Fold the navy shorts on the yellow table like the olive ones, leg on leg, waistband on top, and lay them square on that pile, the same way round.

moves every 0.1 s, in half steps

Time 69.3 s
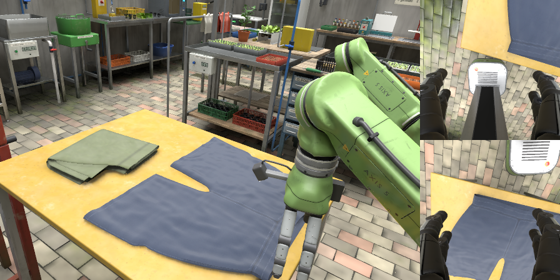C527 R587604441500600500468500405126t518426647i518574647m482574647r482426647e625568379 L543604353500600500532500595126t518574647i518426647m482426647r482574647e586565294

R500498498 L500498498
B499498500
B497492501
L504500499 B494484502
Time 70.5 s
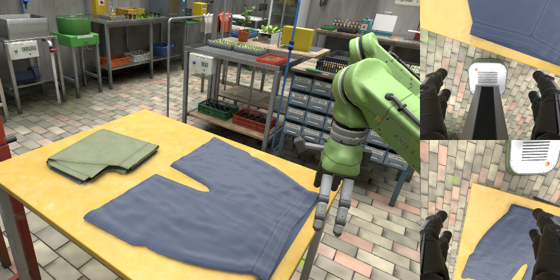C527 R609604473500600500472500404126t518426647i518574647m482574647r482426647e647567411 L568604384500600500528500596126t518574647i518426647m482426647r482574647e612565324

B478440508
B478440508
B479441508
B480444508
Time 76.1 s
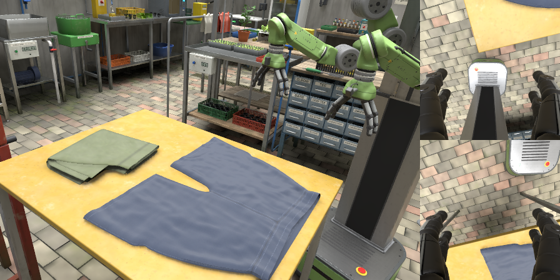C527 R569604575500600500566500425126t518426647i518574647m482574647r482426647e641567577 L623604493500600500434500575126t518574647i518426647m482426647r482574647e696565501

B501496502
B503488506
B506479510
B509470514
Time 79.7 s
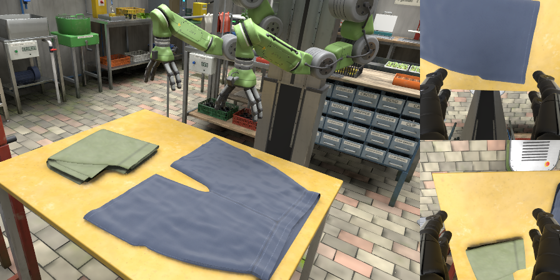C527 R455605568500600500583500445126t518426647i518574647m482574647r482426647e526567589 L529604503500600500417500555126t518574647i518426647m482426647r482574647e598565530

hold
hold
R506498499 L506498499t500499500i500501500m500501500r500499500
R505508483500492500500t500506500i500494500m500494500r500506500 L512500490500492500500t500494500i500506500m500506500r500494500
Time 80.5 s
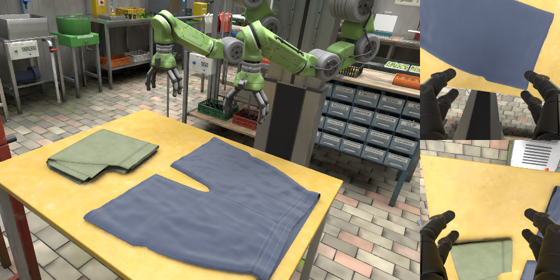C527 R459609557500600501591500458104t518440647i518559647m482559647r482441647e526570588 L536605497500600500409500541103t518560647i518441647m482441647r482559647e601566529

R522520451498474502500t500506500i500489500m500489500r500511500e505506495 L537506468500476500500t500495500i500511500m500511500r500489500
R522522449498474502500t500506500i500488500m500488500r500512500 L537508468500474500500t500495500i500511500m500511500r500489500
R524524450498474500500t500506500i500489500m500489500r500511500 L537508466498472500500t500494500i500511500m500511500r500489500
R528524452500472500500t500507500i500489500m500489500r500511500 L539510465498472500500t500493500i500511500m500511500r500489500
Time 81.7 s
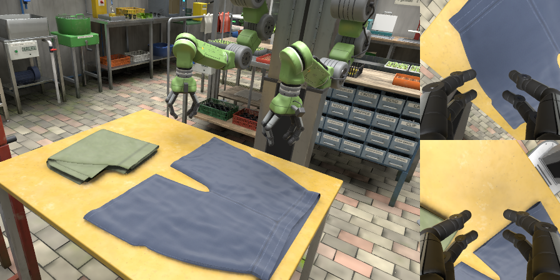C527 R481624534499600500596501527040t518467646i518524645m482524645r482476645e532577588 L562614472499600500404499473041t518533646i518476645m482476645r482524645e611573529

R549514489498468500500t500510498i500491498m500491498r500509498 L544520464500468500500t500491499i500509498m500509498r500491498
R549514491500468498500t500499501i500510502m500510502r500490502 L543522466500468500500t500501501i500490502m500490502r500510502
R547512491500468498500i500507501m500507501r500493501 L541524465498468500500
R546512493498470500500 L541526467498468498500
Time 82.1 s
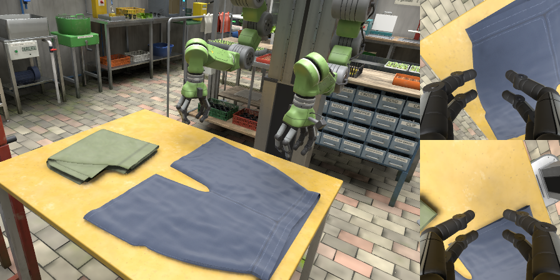C527 R492627531500600500587500550044t518469647i518529646m482529646r482471646e536577592 L572620464499600500413499450045t518531647i518470646m482470646r482530646e612576528

R548512495498470500500 L539526469500470498500
R546512495500470500500 L538526471500472500500
R545514499500472500500 L538528473498472500500
R544514502500474500500 L536528472498474500500
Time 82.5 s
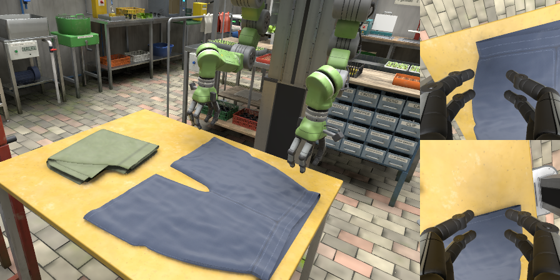C527 R502630531499600500574501568047t518468647i518531646m482531646r482469646e538578597 L580626458500600500426500432047t518532647i518468646m482468646r482532646e612580526

R544512506500476498500 L532526474498476500500
R543512508500476498500 L529524477498476500500
R540512512498478500500 L528524479498478500500
R537510511498480500500 L526522483500480500500
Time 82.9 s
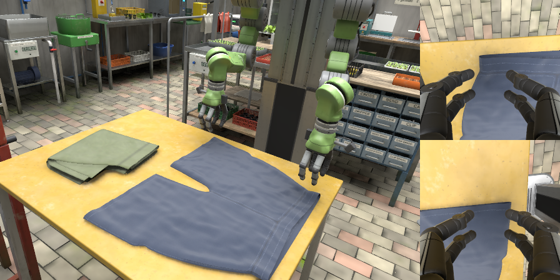C527 R511633532499600500561501580047t518468647i518531646m482531646r482469646e540578602 L586632452500600500439500421047t518532647i518468646m482468646r482532646e613583524

R535508511500484498500 L523518484500482500500
R521506508500490500500 L516510491
L504502499
hold
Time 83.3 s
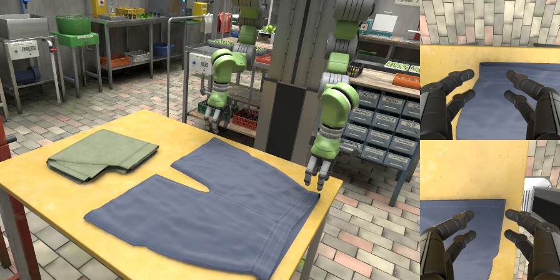C527 R514634533499600500555500583047t518468647i518531646m482531646r482469646e541578606 L589634450499600500444500417047t518532647i518468646m482468646r482532646e613584522

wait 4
L502498502
hold
hold
R500506498 L496506501
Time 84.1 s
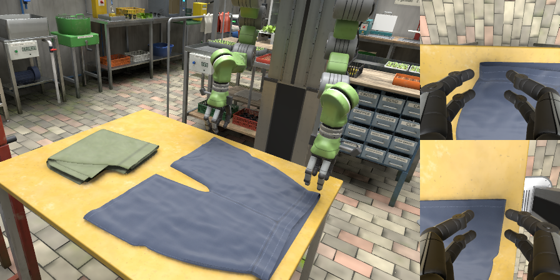C527 R514634533500600500555500583047t518468647i518531646m482531646r482469646e541578605 L589634450500600500444500417047t518532647i518468646m482468646r482532646e613584523

R501514496 L492514498
R500522498 L491520496
R498524498 L491522496
R498526498 L492524498
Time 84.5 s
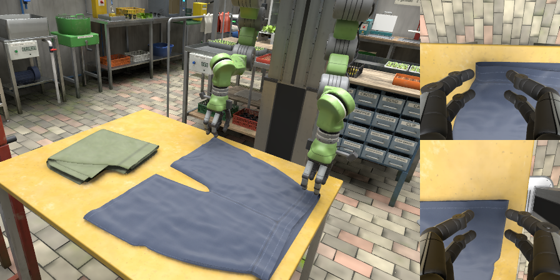C527 R514638532500600500555500583047t518468647i518531646m482531646r482468646e540580605 L587638450500600500444500417047t518532647i518468646m482468646r482532646e612585522

R500528500 L496526501
R502526500 L498526502
R502524502 L500526502
R502522502 L502522502
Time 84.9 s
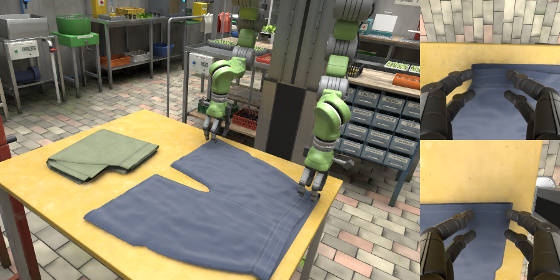C527 R514645532500600500555500583047t518468647i518531646m482531646r482468646e540582604 L586645449500600500444500417047t518532647i518468646m482468646r482532646e612587522

R500516500 L502516500
R500510502 L502510500
hold
hold
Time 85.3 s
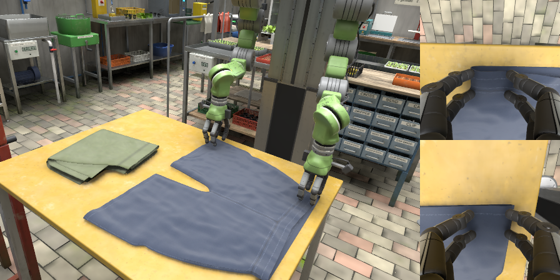C527 R514647532500600500555500583047t518468647i518531646m482531646r482468646e540583604 L586647449500600500444500417048t518532647i518468646m482468646r482532646e612587522

hold
hold
hold
R502498502
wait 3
R500500502 L500502502
R500502502 L500506502
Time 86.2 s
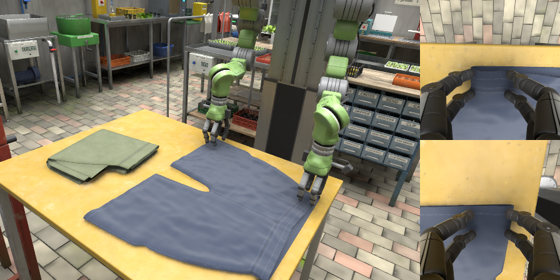C527 R514647532500600500555500583047t518468647i518531646m482531646r482468646e540583605 L586648449500600500444500417048t518532647i518468646m482468646r482532646e612587522

R502502502 L500506502
R502502502 L502506502
R502502502 L502506502
R500502502 L500506502
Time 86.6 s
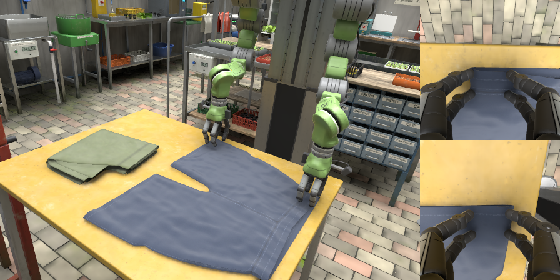C527 R514648532500600500555500583047t518468647i518531646m482531646r482468646e540583605 L586649449500600500444500417048t518532647i518468646m482468646r482532646e612588522

R500502502 L500506502
R502502502 L502506502
R502502502 L502506502
L500506502
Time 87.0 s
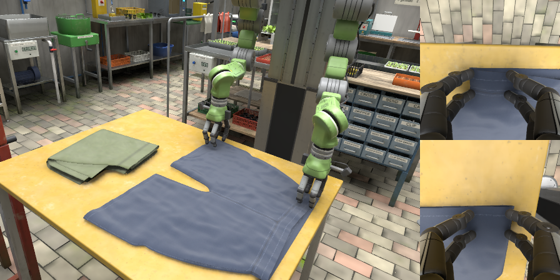C527 R514648532500600500555500583047t518468647i518531646m482531646r482468646e540583605 L586650449500600500444500417047t518532647i518468646m482468646r482532646e612588522

R500502500 L502506502
R500502500 L502506502
R500502500
R500502500
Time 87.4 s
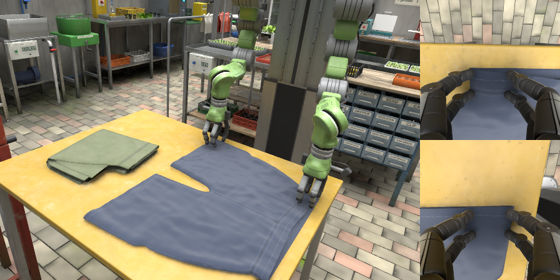C527 R514649532500600500555500583047t518468647i518531646m482531646r482468646e540583605 L586650449499600500444499417047t518531647i518468646m482468646r482532646e613588522

R500502500 Lt500501500r500501501
R500502500
hold
R500502500
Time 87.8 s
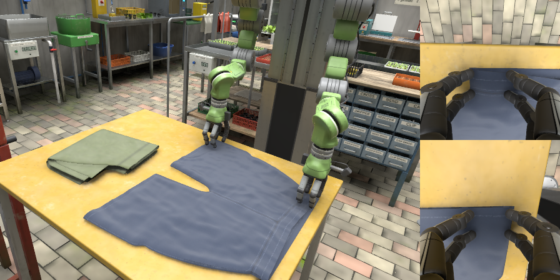C527 R514649532500600500555500583047t518468647i518532646m482531646r482468646e540583605 L586650449499600500444499417047t518532646i518468646m482468646r482531646e613588522

hold
Li500501501
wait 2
R502500500 Lt500502500
R502502500 Lm500501501r500502501
R500504500
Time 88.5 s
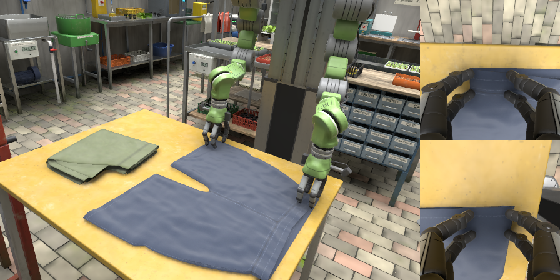C527 R514650532499600500555501583047t518468647i518532646m482531646r482468646e540584605 L586650449499600500444499417048t518532646i518468647m482468647r482532647e612588522

R500506500 L502504502
R500506500 Li500500499
R502506502 Lt500500501
R502506502t500499500 L500506500m500499500
Lr500501500
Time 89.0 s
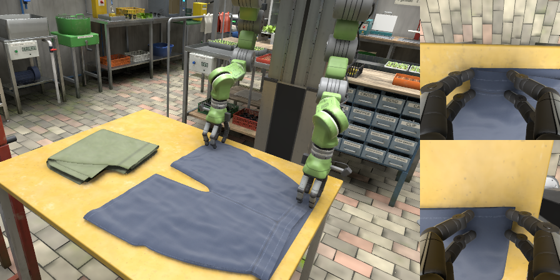C527 R514650532499600499555501583047t518468647i518532646m482532646r482469646e540584605 L586650449499600500444499417048t518532647i518468646m482468647r482532647e612588522

Rr500499501
Rt500499500r500498501 Lr500502500
Lm500500499
Rm500501501 Lt500500499
Rt500499500
Ri500501501 Li500500501
hold
R500506500t500504500i500496500m500495500r500505500 Lt500496500i500504500m500504500r500496500
R498506498i500495500 L498506500i500505500
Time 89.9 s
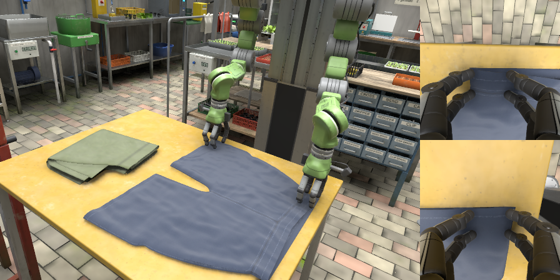C527 R514650532499600500555501583045t518470646i518531647m482531647r482470647e540584604 L586650449499600500444499417046t518531646i518469647m482469646r482531646e612588522

R498504498t500504500r500505500 L496506497i500505500r500495500
R498504498t500504500i500495500m500495500r500505500 L498506498t500496500i500505500m500504500r500495500
R496506497t500504500i500495500m500495500r500505500 L498506498t500496500i500505500m500504500
R496506497t500504500i500495500m500495500r500505500 L498506498t500496500i500505500r500496500
